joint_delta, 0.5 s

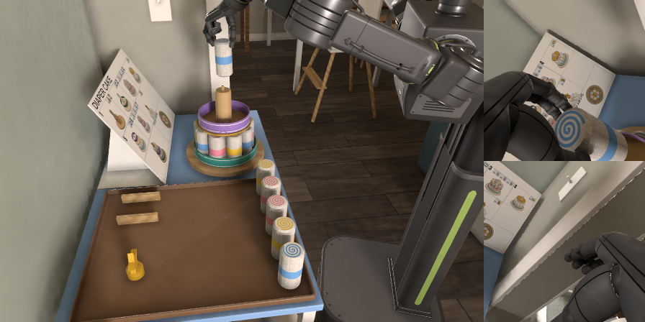R joints 138 71 -111 130 -108 72 -118, 476 -252 1174, 26 0 -97, 97 0 26, 81, tips 13 -10 103, 18 89 104, 3 89 105, -11 90 102, -24 88 86. L joints 114 19 -98 80 85 -70 50, 605 8 1147, -1 1 -100, -97 24 1, 41, tips 13 -10 105, 20 -65 105, 5 -64 105, -8 -36 48, -18 -35 43. Torso joints 715. Base. Camera 331 941 1447, 19 -79 -59, -97 -23 0

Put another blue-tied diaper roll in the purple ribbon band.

R500501500500501500499500 L482473488486473516532485t501487499i499506500m500506499r500501500l500500500 B500500500
